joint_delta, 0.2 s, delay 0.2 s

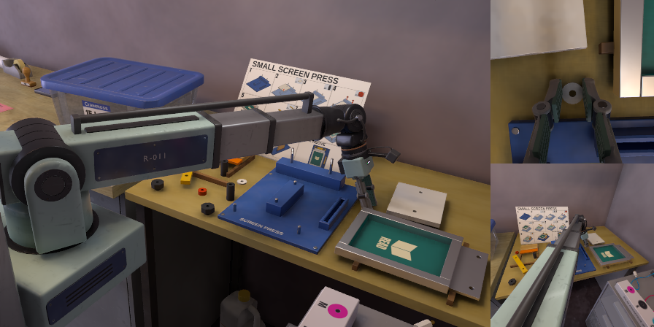R joints 28 86 114 121 -21 -76 -115, 664 -413 19, 0 -39 -92, -100 0 0, 24. Torso joints 681. Base. Camera -402 -645 644, 78 44 -45, 51 -86 4

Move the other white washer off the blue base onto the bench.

R500499500500500500500510
